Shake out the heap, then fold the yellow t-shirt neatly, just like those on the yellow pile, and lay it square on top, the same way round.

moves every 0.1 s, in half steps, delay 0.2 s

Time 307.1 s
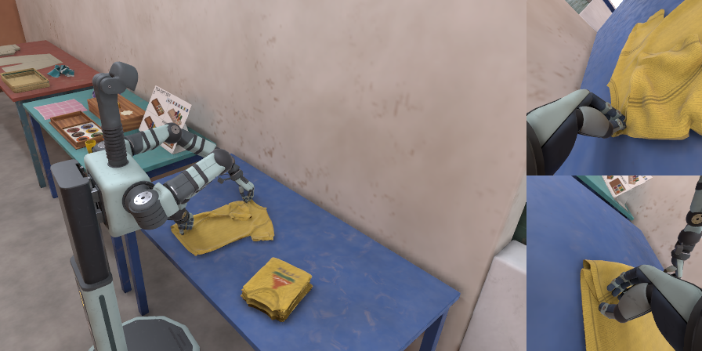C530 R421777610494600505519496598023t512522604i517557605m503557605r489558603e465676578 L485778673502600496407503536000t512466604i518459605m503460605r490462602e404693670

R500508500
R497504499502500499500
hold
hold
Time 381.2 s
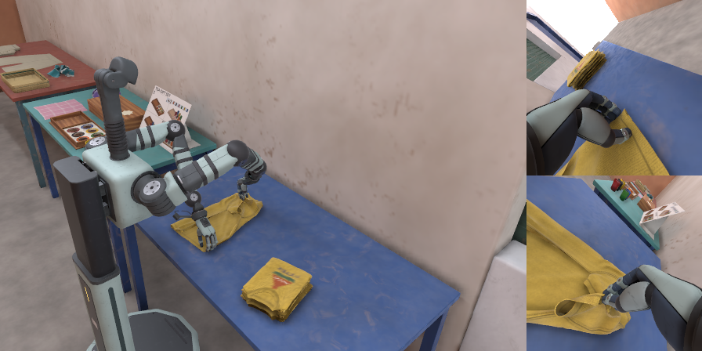C530 R481759646496599485447510584000t513534605i519542606m503540606r489539602e480667578 L447779589497599486430508571027t514481604i517442605m503441605r490441602e410684658

Lt499491498i500504499m500502499r500505500
Lt499487497i500507499m500504499
Lt499488497i500506499r500503500
L497506499t501481493i500511496m500507498r500502500
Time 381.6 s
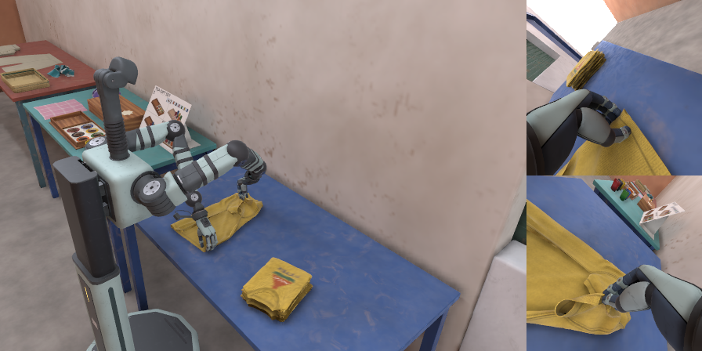C530 R481759646495599485447510584000t513534605i519542606m503540606r489539602e480667578 L448780589497599486430508571020t514476603i517444605m503443605r490445602e410684657

Lt503472486i499518493m501511497r500503500
Lt504474485i499517492m501511496r500503500
Lt504476486i500518492m500509497r500504500
Lt505476485i502520492m500509497r500504500
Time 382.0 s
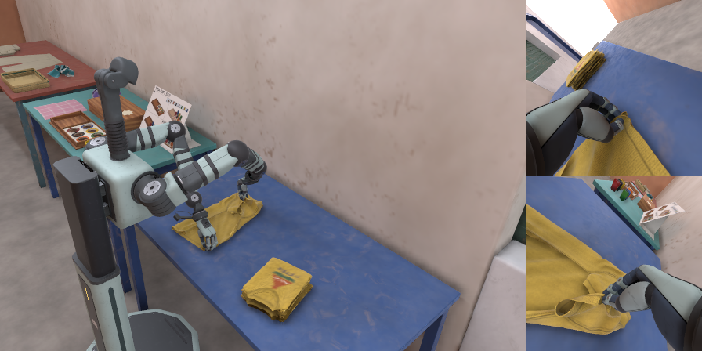C530 R481759646495599486447510584000t513534605i519542606m503540606r489539602e480667578 L448780589498599486430508571000t513462600i516450604m504449603r490448602e411685658

Lt505475484i503521491m500510496
Li503522490m501511496r500503500
Lt505474483i501523489r500503500
Lm501511496
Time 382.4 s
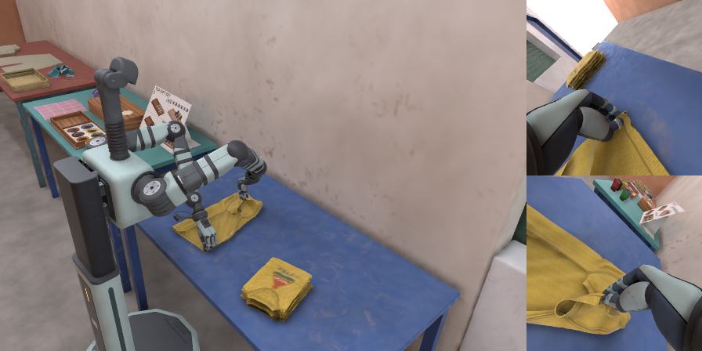C530 R481759646495599486447510584000t513534605i519542606m503540606r489539602e480667577 L448780589498599486430509571000t514462600i517449605m503450604r490452602e410685658

Lr500502500
Lt504473482i500524489m500511495
Li500524489
Lr500501500
Lt504472482i500524488m501512495
L496500502r500501500
R496498502 L495496503
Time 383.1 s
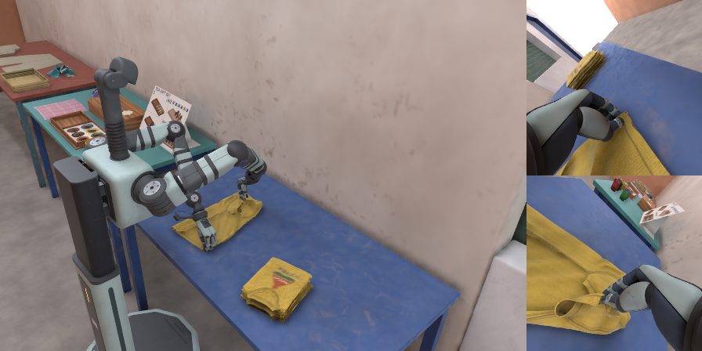C530 R481759646495599486447510584000t513534605i519542606m503540606r489539602e480667578 L448780588498599486430509571000t514462601i517450605m503451604r490455602e410685658

R495496503497502499500 L494492501t504471481i499525488r500501500
R492496506 L496486500499500498500m501512494r500501500
R490496512 L496480500r500501500
R486498516497502499500 L495476503496498497500t504470480i499526487m500513494r500501500
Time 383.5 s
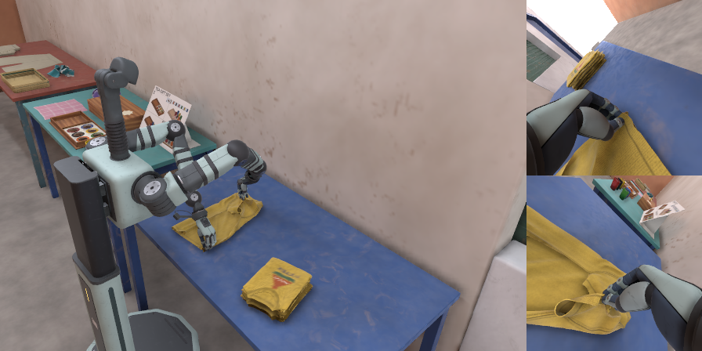C530 R481758646495599484448511585000t513534605i519542606m503540606r489539602e479667578 L447779589497599486430508571000t514462601i517450605m503452605r490456602e410684658

R484498522496504496500 L491474505496498496500m500513494
R480502530493504495500 L487474509494498492500r500501500
R474504538493504495500 L480476514491498491500r500502500
R472506543493504495500 L476482519489498492500e471510544
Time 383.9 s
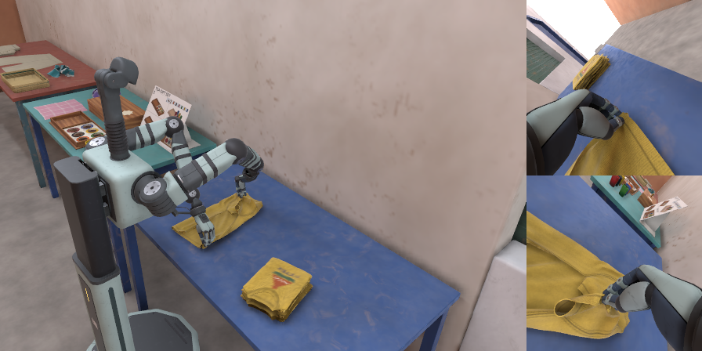C530 R479758650497598482449514585000t513534605i519543606m503540606r489539602e477667581 L447774589501599483430512570000t515461601i517450606m503455604r490457602e409681660

R475510544491506496500 L474490520490498489500m500510495r500501500
R474516542491506496500 L472498521490496489500
R475520539490506494500 L472502521490496489500i499527486
R476524537493506495500 L472504521487496488500
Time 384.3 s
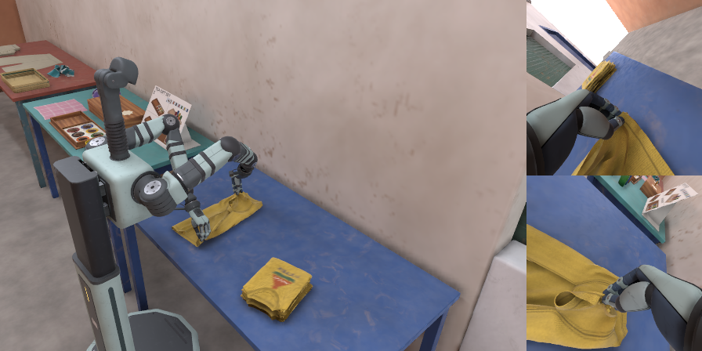C530 R474760660499597476453521586000t513534605i519543606m503540606r489539602e472670590 L442771593508597476430522568000t515461601i517450606m504455604r490459602e403682668

R480526532493506495500 L474508520487496488500
R484526526494506496500 L478510518489498488500t503471480
R488524520496506496500 L480512514490498489500
R488520513496506497500 L485514510491498491500
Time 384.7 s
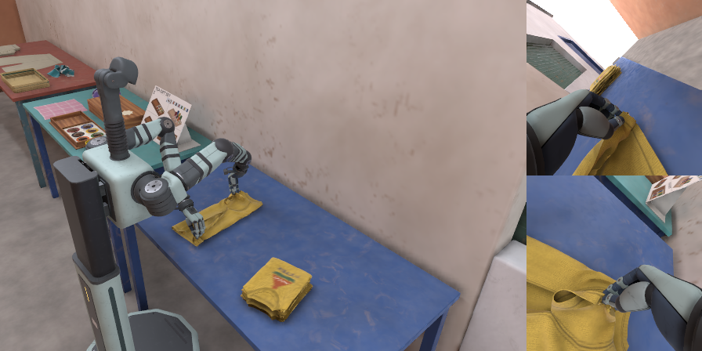C530 R469766667502595469458528586000t513534605i519543606m503540606r489539602e465676600 L437772598517593468430534563000t515460601i518450606m503456604r490459602e395689677

R493516508496506497500 L488514508494498492500
R496510504 L492510506496498493500
R498506501 L495506503i498528486
R499502498500500500500 L497504499497500499500
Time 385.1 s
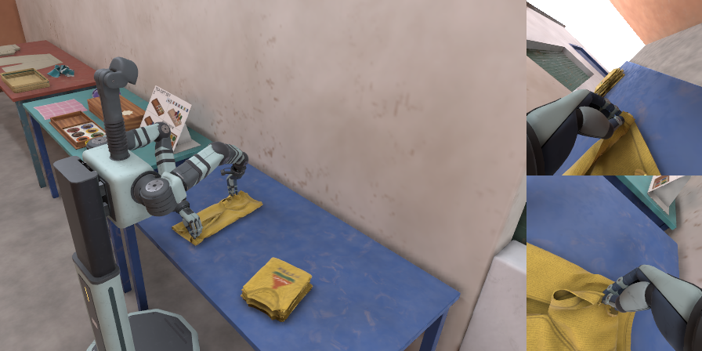C530 R468770670502594466462532587000t513535605i519543606m503540606r489539602e461682604 L434775600524590464432542560000t515460601i518449606m503456604r490459602e389697682

R498500496 Lm501510495
L499500498500500500500
Lt503471480
hold
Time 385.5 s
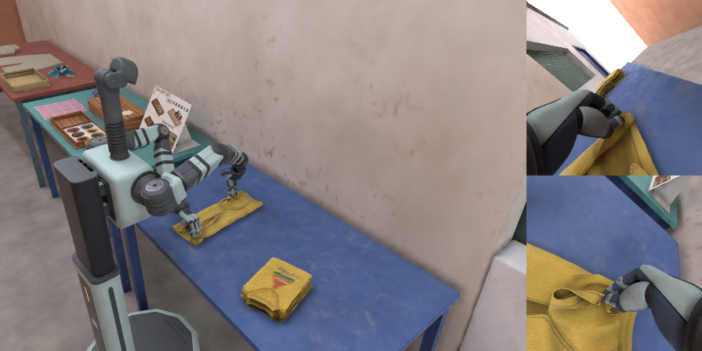C530 R467771671502594466462532587000t513535605i519543606m503540606r489539602e460683605 L434776601525589462432544559000t516460601i518449606m506456604r490459602e388699683

hold
hold
R500498496 L500500496r500501500
hold
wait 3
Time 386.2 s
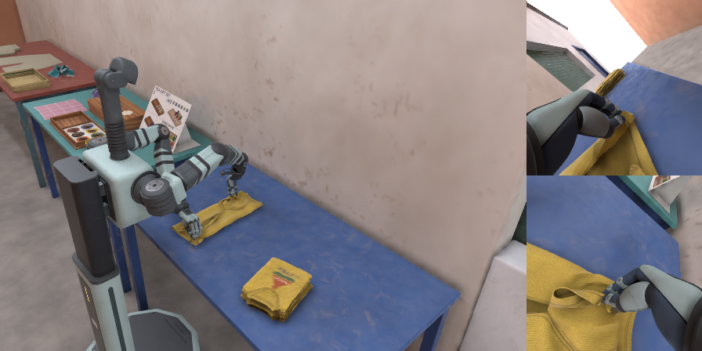C530 R468771670502594466462532587000t513535605i519543606m503540606r489539602e460683605 L434776600525589462432544559000t517460601i519449606m507456605r490459602e388699683

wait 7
R500496496 L499496498
R504492494 L499494498
R508484489503496501500 L498490496
R512478483505494502500 L498488496
R517476476506496504500 L499488498
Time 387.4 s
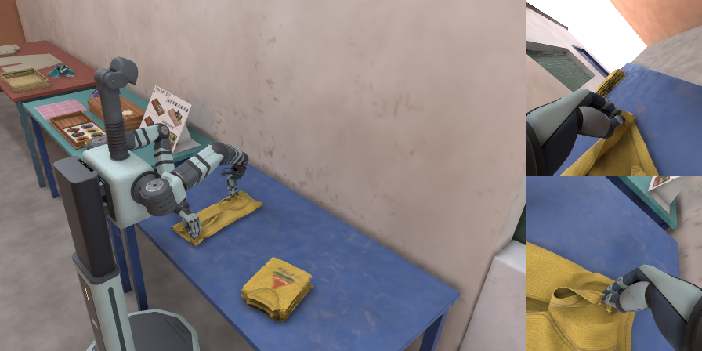C530 R468770670502594466462532587000t513535605i519543606m503540606r489539602e460682604 L434775600525589462432544559000t517460601i519449606m507456605r490460602e388699683

R522476473506494504500 L498486496
R526476467506494504500 L500486496
R528474461506494504500 L502488495
R532474457507494505500 L502488495
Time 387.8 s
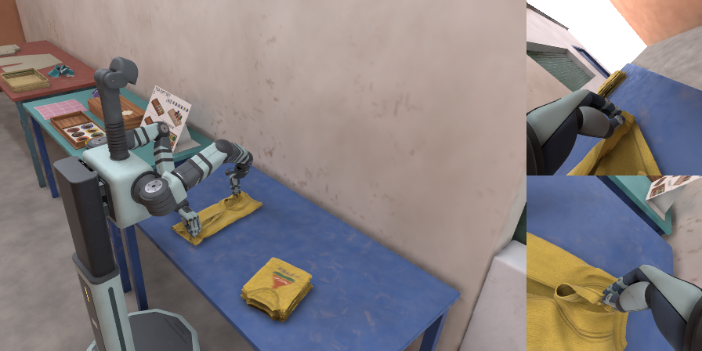C530 R472765666501596471457527586000t513535605i519543606m503540606r489539602e465677600 L434772600525589462432544559000t517460601i519449606m507456605r490460602e388697683

R534476456507494505500 L502490495
R527482464505496502500 L502492495
R516488474503498501500 L502494495
hold
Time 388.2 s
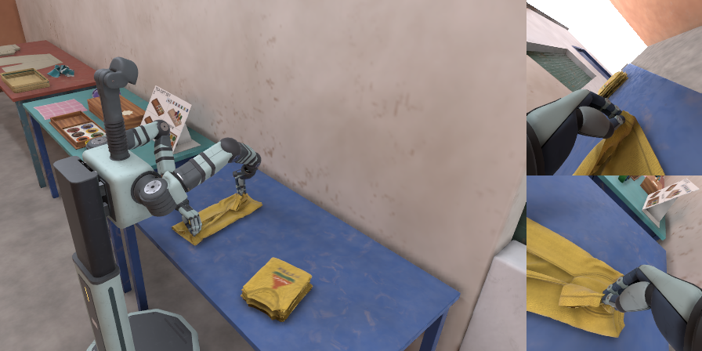C530 R479760657499597476453521586000t513535605i519543606m503540606r489539602e472671591 L434770599525589462432544559000t517460601i519449606m507456605r490460602e389695683

R500498496
L497500499
hold
hold
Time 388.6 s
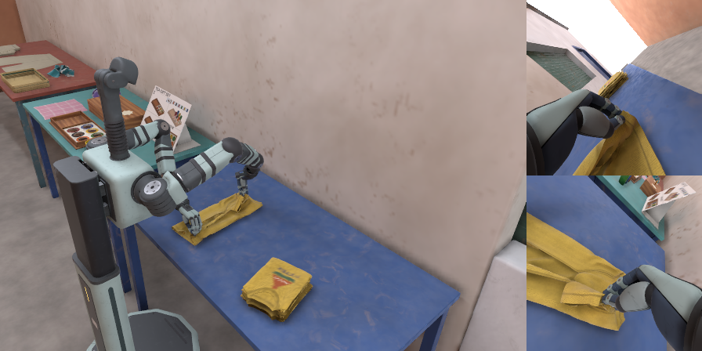C530 R481760655499597476452520585000t513535605i519543606m503540606r489539602e474670588 L435770599525589462432544559000t517460601i519449606m507456605r490460602e389694682

hold
R497498499
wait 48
R495500503 L497500499
R491500509499502498500 L496500502
R485504514496502497500 L494500505
R480508522494502496500 L490502507
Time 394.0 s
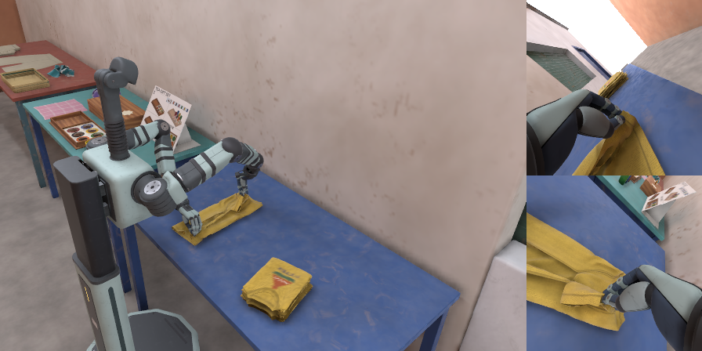C530 R481760655499597476452520585000t513535605i519543606m503540606r489539602e473670589 L435770599525589462432544559000t517460601i519449606m507456605r490460602e389694682

R475512526493504495500 L489504510
R474514529493504495500 L488506511
R474516529491506496500 L488508511
R475520526491506496500 L488510511499498498500
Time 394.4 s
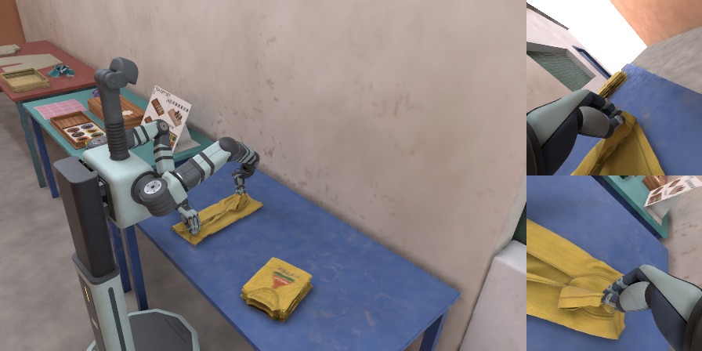C530 R477762660501596472454525585000t513535605i519543606m503540606r489539602e470672594 L433770601525589462432544559000t517460601i519449606m507456605r490460602e387695683

R479524524490506494500 L489510510499496498500
R480526522490506494500 L488512508499496498500
R484524517491506496500 L490512507498496496500
R488522513494506496500 L492512506498496496500
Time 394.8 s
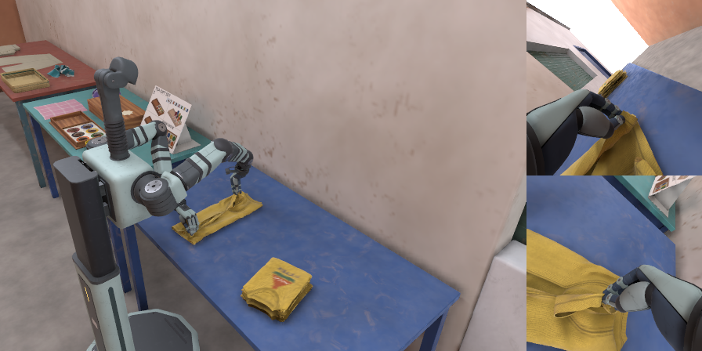C530 R472766666503594465459533585000t513535605i519543606m503540606r489539602e463678602 L431773603526589462432545558000t517460601i519449606m507456605r490460602e384697685

R490520507495506498500 L494512505498498496500
R493518504496504497500 L495510503497498499500
R496512500496502497500 L496506500497498499500
R497506499 L497504499499498498500
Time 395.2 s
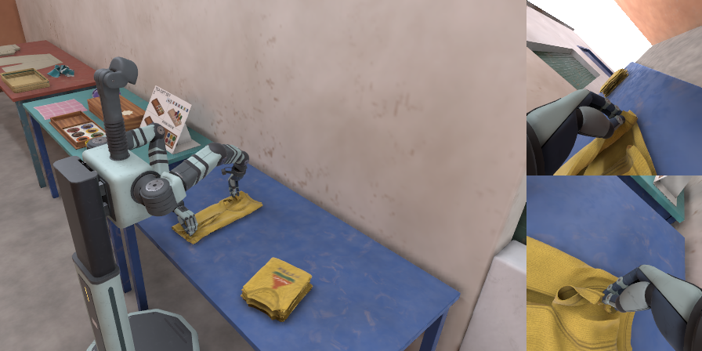C530 R469771669504591460464539585000t513535605i519543606m503540606r489539602e458685607 L429775605529588462432547556000t517460601i519449606m507456605r490460602e381701687

hold
hold
hold
hold
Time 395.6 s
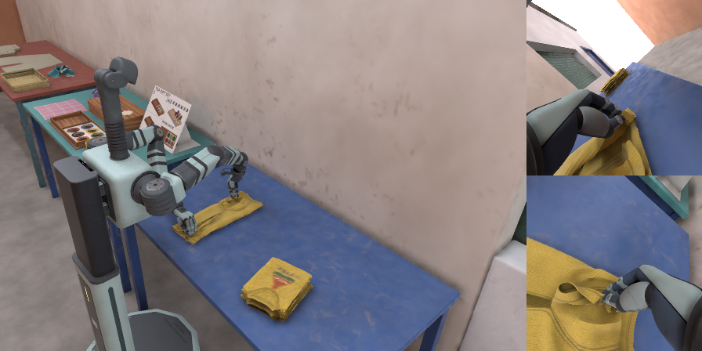C530 R469773670504591458465541584000t513535605i519543606m503540606r489539602e456687608 L429776606530587461431548554000t517460601i519449606m507456605r490460602e380703687

hold
R500498496
hold
hold
Ri495473484
hold
hold
hold
hold
hold
hold
hold
hold
hold
hold
hold
hold
hold
hold
hold
hold
hold
hold
hold
hold
hold
hold
hold
hold
hold
hold
hold
hold
Rt506539473
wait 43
L503496496
L504494494501502502500
L508488489504502503500
L512482485504502504500
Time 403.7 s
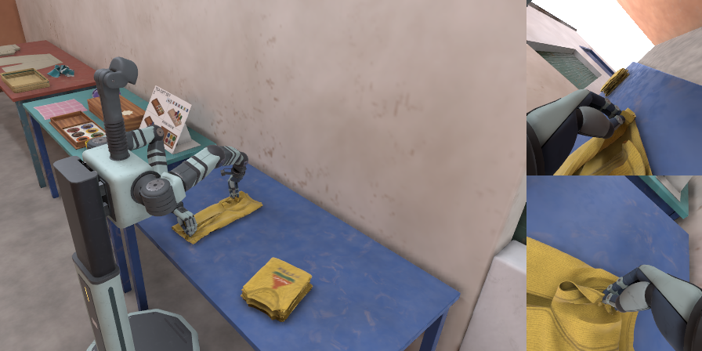C530 R469773670505591458465541584000t513535604i519543606m503540606r489539602e456687608 L429776605530587461431548554000t517460601i519449606m507456605r490460602e381703687

L514482479505504506500
L516486478506506508500
L520490477509506509500e534472478
L521492476509504509500
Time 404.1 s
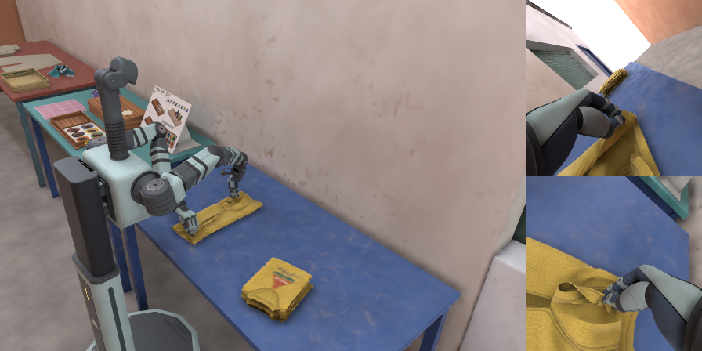C530 R469773670505591458465541584000t513535604i519543606m503540606r489539602e456687608 L431773603526589463431544557000t517460601i519449606m507456605r490460602e385698685

L523494475507504510500
L523498475509504509500
L523500475508504507500
L524502477508504507500
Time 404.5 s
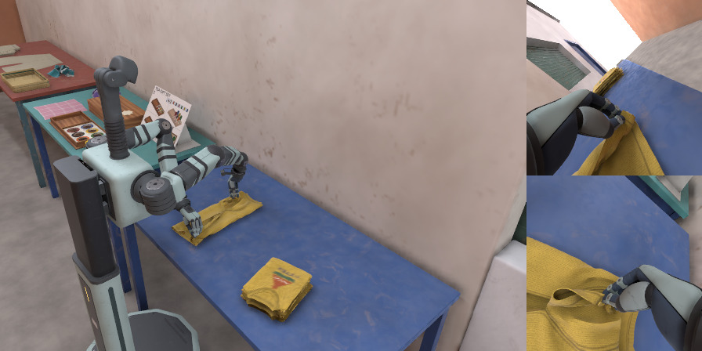C530 R469773670504591458465541584000t513535604i519543606m503540606r489539602e456687608 L436772598519593467431536562000t517460601i519449606m507456605r490460602e393692680

R498498496 L520504478506504508500
L517506480506502508500
L511506486504502504500
L506504490504502503500
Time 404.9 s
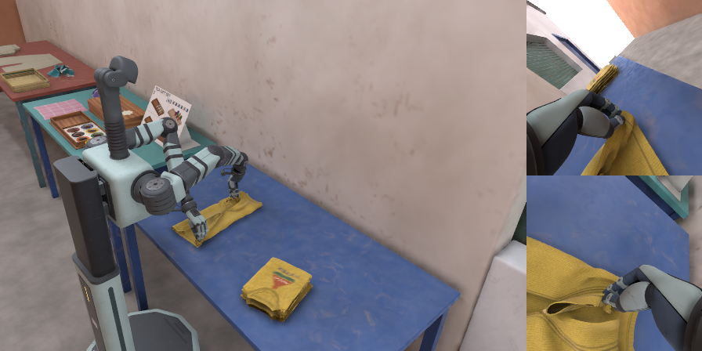C530 R469773670505591458465541584000t513535604i519543606m503540606r489539602e456687608 L441773594512595472431528566000t517460601i519449606m507456605r490460602e400687672

hold
hold
hold
hold
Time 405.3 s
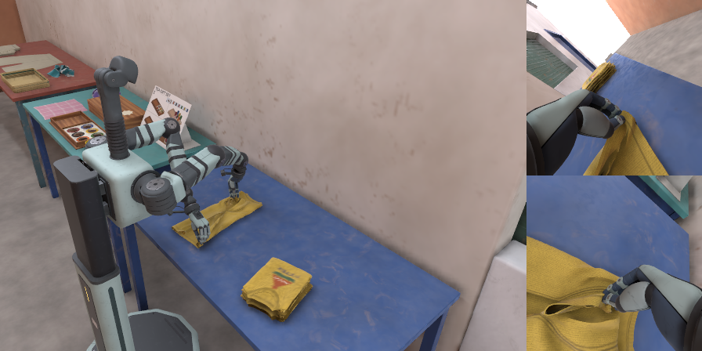C530 R469773670504591458465541584000t513535604i519543606m503540606r489539602e456687608 L443774592509596474430525567000t517460601i519449606m507456605r490460602e403686669

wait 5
L499498498499500498500
L497498499
L496500500499500498500
L495500503496498497500
L493498504496498496500
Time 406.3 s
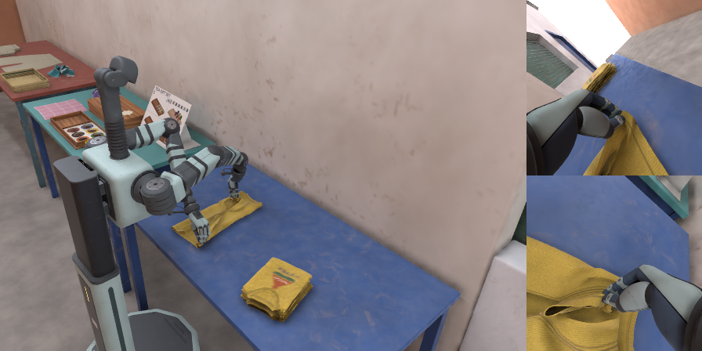C530 R469773670504591458465541584000t513535604i519543606m503540606r489539602e456687608 L442774592510596474431525567000t517460601i519449606m507456605r490460602e403687670

L493498504495498494500
L491498505494498492500
L491500505494498492500
L491500505494498492500
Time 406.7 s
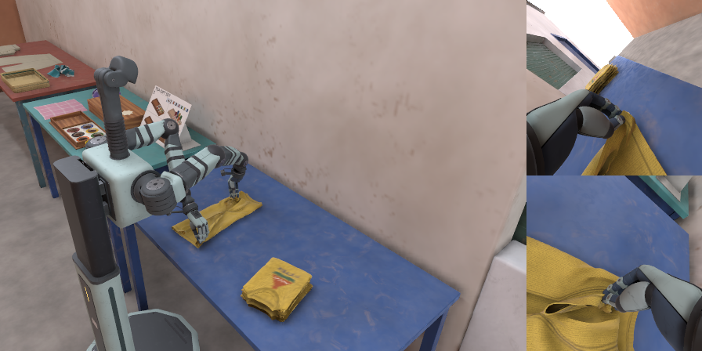C530 R469773670504591458465541584000t513535604i519543606m503540606r489539602e456687608 L441774593513595471431530566000t517460601i519449606m507456605r490460602e401689672

L491498505492498493500
L489500505492498493500
L490500507494498492500
L491500505494500492500
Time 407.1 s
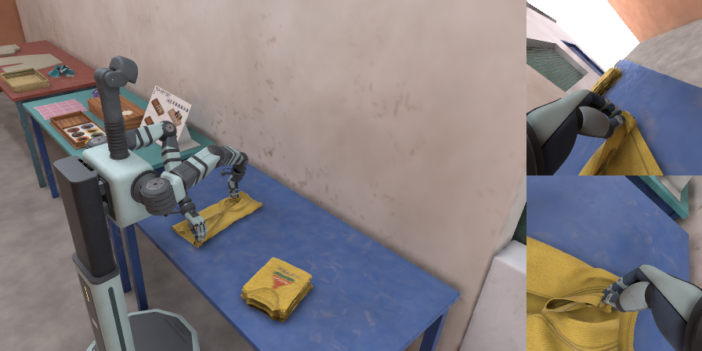C530 R469773670504591458465541584000t513535604i519543606m503540606r489539602e456687608 L440773594519592466432537563000t517460601i519449606m507456605r490460602e397693676

L491502505494500492500
L491506505494498492500
L492506506492498493500
L491506505492500493500
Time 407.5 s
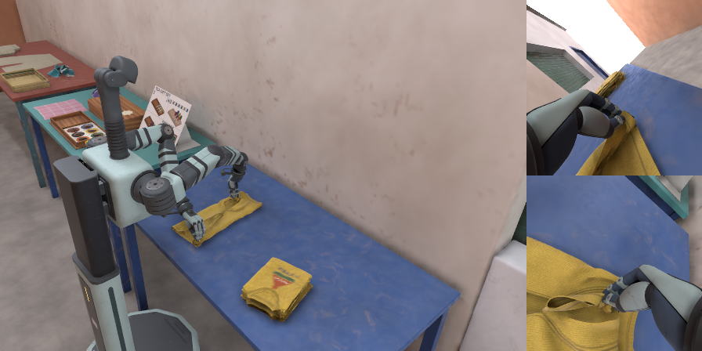C530 R469773670504591458465541584000t513535604i519543606m503540606r489539602e456687608 L438774595525589462434544561000t517460601i519449606m507456605r490460602e393698679

L491506505494498492500
L493508504494498492500
L493508504495500494500
L495506503496500496500
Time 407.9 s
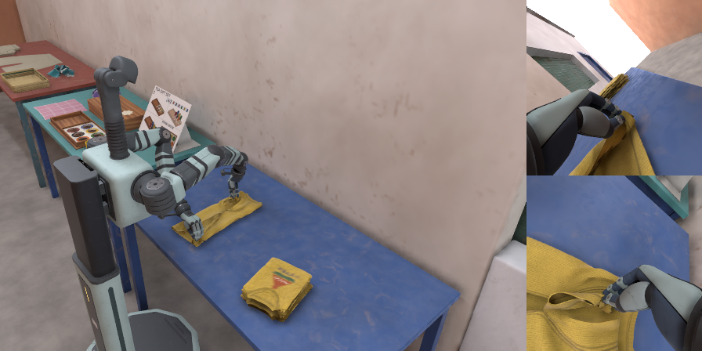C530 R469773670505591458465541584000t513535604i519543606m503540606r489539602e456687608 L437775597530585458436551557000t517460601i519449606m507456605r490460602e389704681

L496506502496498496500
hold
L497502499499500498500
hold
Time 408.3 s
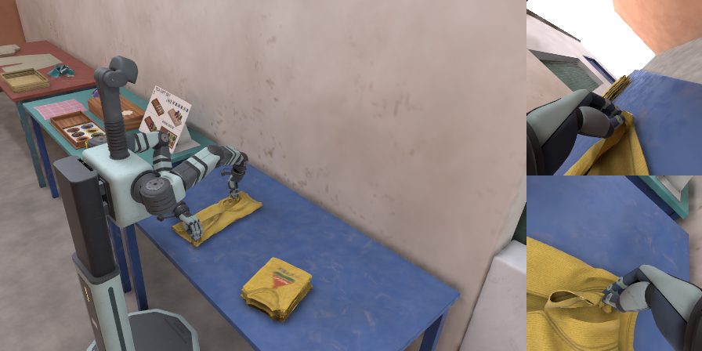C530 R469773670505591458465541584000t513535604i519543606m503540606r489539602e456687608 L436777598534582454438556555000t517460601i519449606m507456605r490460602e387708682

hold
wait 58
L501498497t501475484i497525488m497509495r500498500
L503496496t498492496i498511495m497500498r499491501
L502496495t496515503i499494499m499486501r500482501
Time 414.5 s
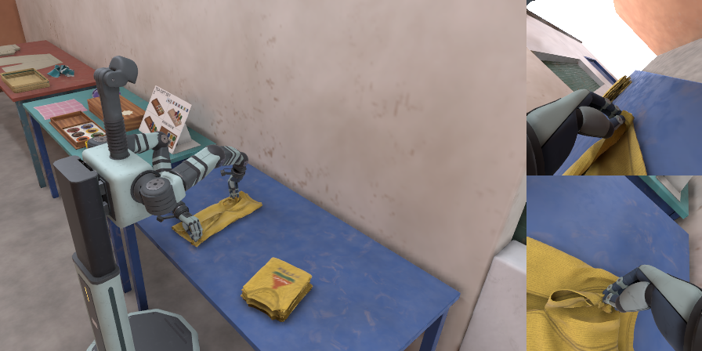C530 R469773670505591458465541584000t513536604i519543606m503540606r489539602e456687608 L436777598534582454438557554000t517460601i519449606m507456605r490460602e386708682

L502496495t496524504i499489499m500483502r500481500
L502496495t496527503i500487499m500481501r501488499
L503496496t498515501i500492500m499491500r500493499
L503496496t500504500i500498500m500497500r500497500
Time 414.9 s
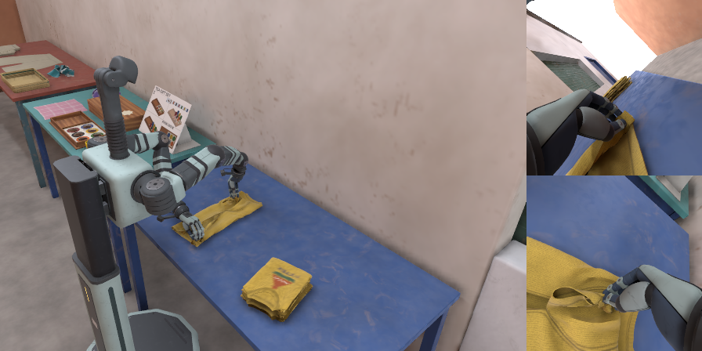C530 R469773670505591458465541584000t513536604i519543606m503540606r489539602e456687608 L436776597534582454438557554013t514471604i518445605m504445605r489444603e387708682

L502496495
L502498495
hold
hold
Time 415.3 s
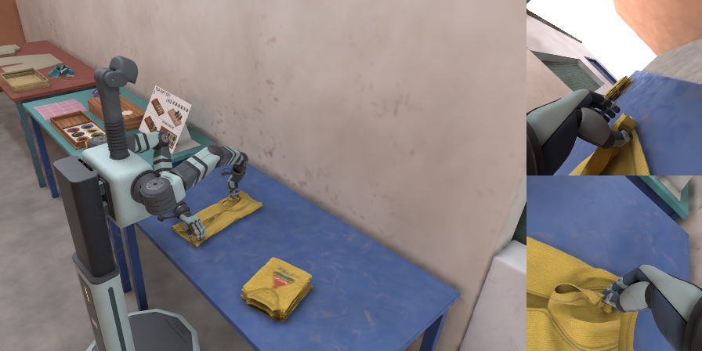C530 R469773670505591458465541584000t513536604i519543606m503540606r489539602e456687608 L437776597534582454438557554035t512485605i518437605m504437605r489437602e387708681

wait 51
L499500498503500501500
L499500498504500503500
L499500498502500504500
L499500498504500504500
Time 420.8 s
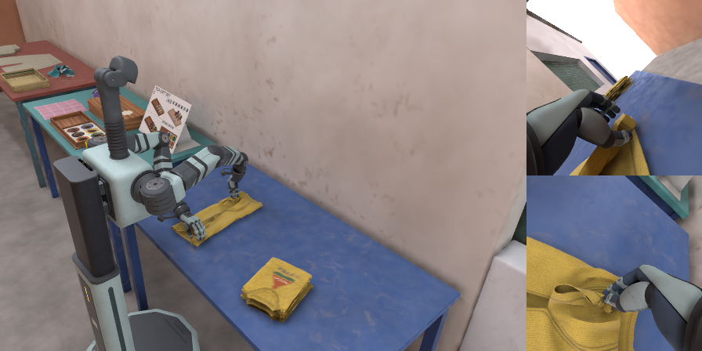C530 R469773670505591458465541584000t513536604i519543606m503540606r489539602e456687608 L437776597534582455438556555034t513484605i518437605m504437605r489437602e388707681

L500500500504500504500
L499500498504502504500
L497500499505502506500
L497500499508500507500
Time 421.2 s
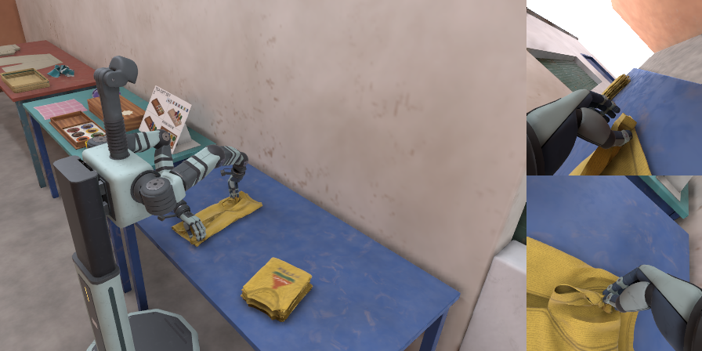C530 R469773670505591458465541584000t513536604i519543606m503540606r489539602e456687608 L437776597532584457436553556034t513484605i518437605m504437605r489437602e389705681

L500500500509500509500
L499500498509502509500
L498500501509500509500
L497502499507500510500
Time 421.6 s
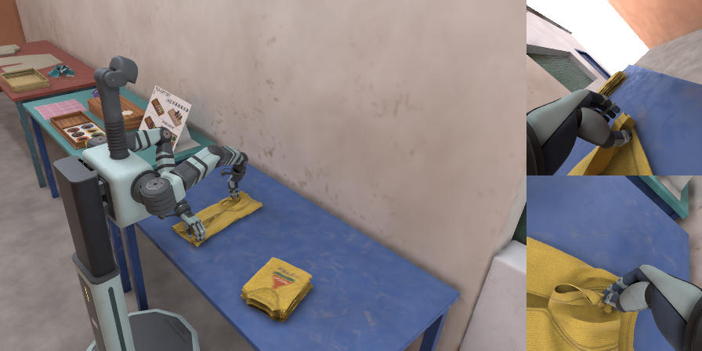C530 R469773670505591458465541584000t513536604i519543606m503540606r489539602e456687608 L437776597527588461434546559034t513484605i518437605m504437605r489437602e391701680

L497500499507502510500
L498500501509502509500
L496500502509500509500
L496500500509500509500
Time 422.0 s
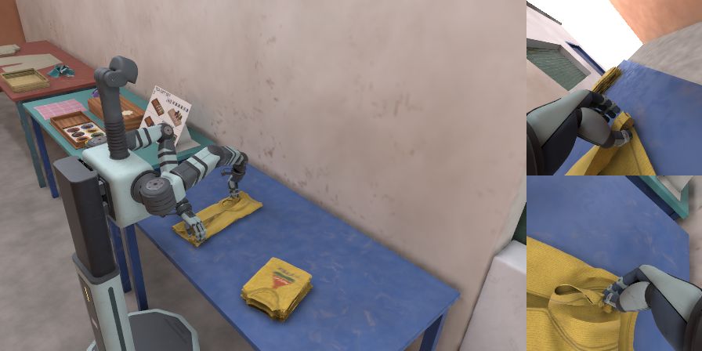C530 R469773670505591458465541584000t513536604i519543606m503540606r489539602e456687608 L436777598520592466431538562034t513484605i518437605m504437605r489437602e394696678

L496498500509502509500
L498498501509502509500
L496498502509500509500
L496498502509500509500
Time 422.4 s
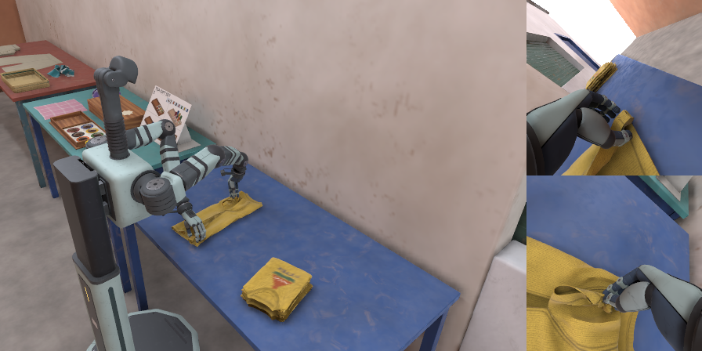C530 R469773670505591458465541584000t513536604i519543606m503540606r489539602e456687608 L435777598514595472429529565034t513484605i518437605m504437605r489437602e396691676

L496498502507500510500
L495498503507500510500
L493498504509500509500
L493498504509500509500e504482491
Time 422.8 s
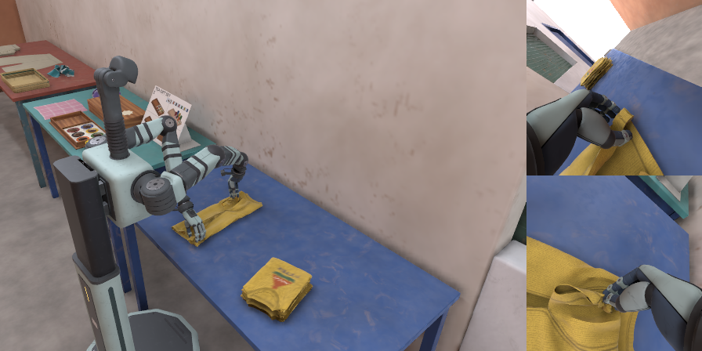C530 R469773670505591458465541584000t513536604i519543606m503540606r489539602e456687608 L435777599507597477428520566034t513484605i518437605m504437605r489437602e399685673

L495496503509500509500
L495496503509500509500
L493498504509500509500
L493500504509500509500
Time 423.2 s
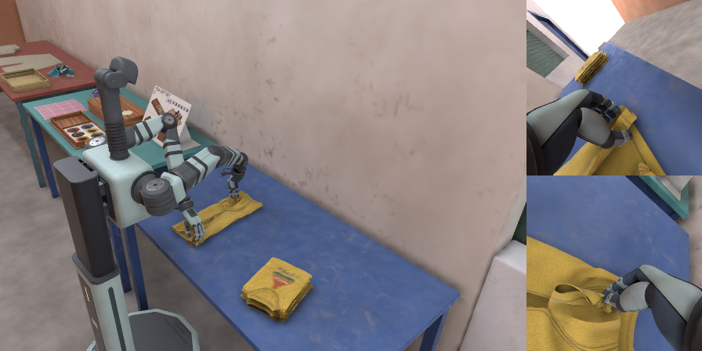C530 R469773670505591458465541584000t513536604i519543606m503540606r489539602e456687608 L433776600500599484427511567034t513484605i518437605m504437605r489437602e400681671

L494498505509500509500
L493498508509500509500
L491500509509500509500
R498498496 L488500508508500507500
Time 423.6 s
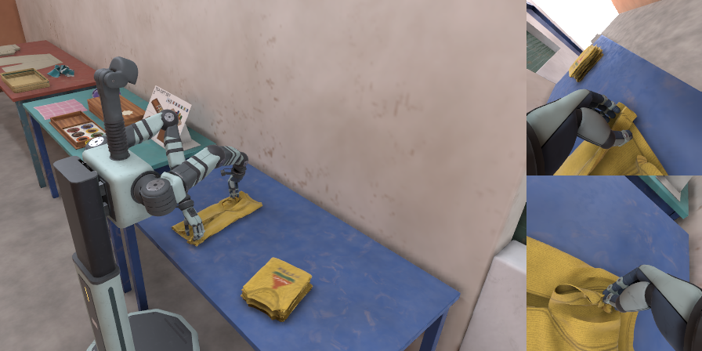C530 R469773670505591458465541584000t513536604i519543606m503540606r489539602e456687608 L432776602493599490426502567034t513484605i518437605m504437605r489437602e402676668

L490498507508500507500
L490500507506500508500
L492500506506500508500
L491500505505500506500
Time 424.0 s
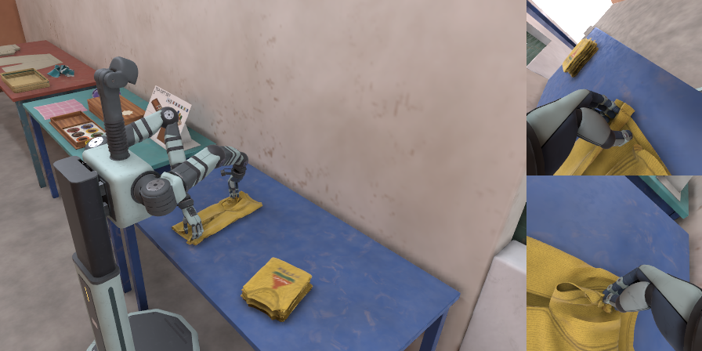C530 R469773670505591458465541584000t513536604i519543606m503540606r489539602e456687608 L430776604487599496426493567034t513484605i518437605m504437605r489437602e403672665

L493502504504500504500
L493506504504500503500
L495508503
L496508502501500502500
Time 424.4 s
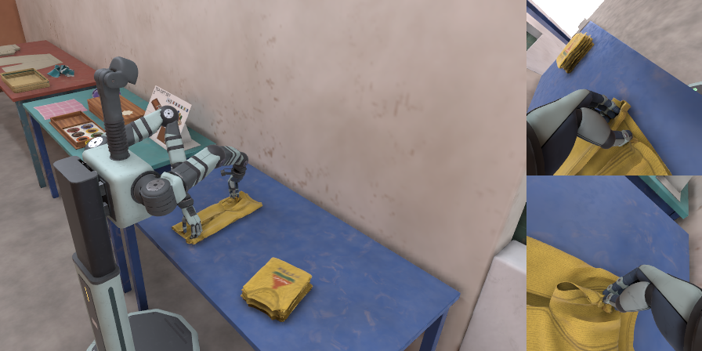C530 R469773670504591458465541584000t513536604i519543606m503540606r489539602e456687608 L428776606482598500427487567034t513484605i518437605m504437605r489437602e404670663

L498506501
L497504499
hold
Ri495473484 Lm499500500
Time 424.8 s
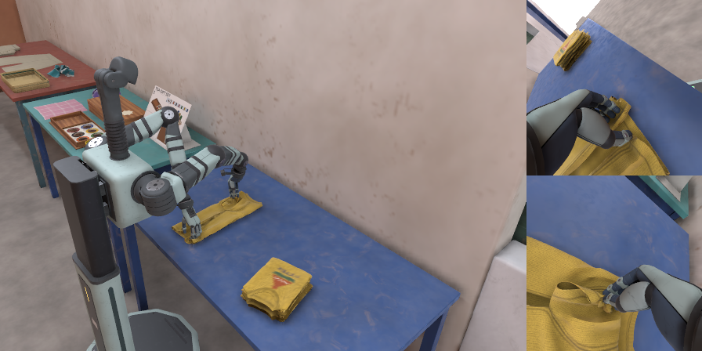C530 R469773670505591458465541584000t513536604i519543606m503540606r489539602e456687608 L428778606481598501427486566034t513484605i518437605m504437605r489437602e404671663

hold
hold
hold
hold
Lm500500501
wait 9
Lm501500500
hold
hold
L499496498
L499492498
L504490494m499500500
